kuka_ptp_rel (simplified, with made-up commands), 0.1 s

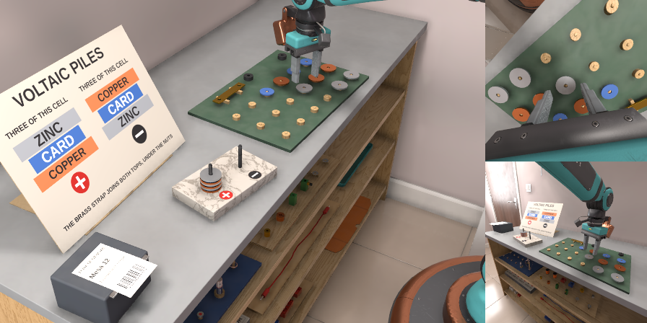R joints 0 8 103 0 69 8, 721 4 61, -1 1 -100, 14 99 0, 55. Camera -182 1039 775, 60 -54 -59, -67 -75 1

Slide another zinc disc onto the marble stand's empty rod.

; hold
